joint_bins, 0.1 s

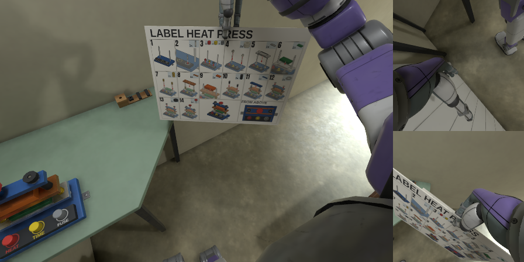R joints 76 47 -33 100 53 -115 51, 491 -297 1168, -22 10 -97, 88 -40 -24, 0, tips 16 39 124, 22 51 126, 6 51 125, -12 50 121. L joints -3 12 -4 28 1 -14 3, -34 331 488, -62 17 -77, -78 -7 62, 96, tips 15 12 123, 21 -106 124, 4 -106 125, -13 -107 122. Torso joints 516. Base. Head -25 55. Camera 96 -31 1401, 52 -24 -82, -42 -91 0

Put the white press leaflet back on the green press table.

127 129 129 129 129 128 128 0 128 128 128 128 128 128 128 128 128 128 128 128 127 128 129 130 126 127 129 255 128 128 128 128 128 128 128 128 128 128 128 128 128 130 137 140 128 128
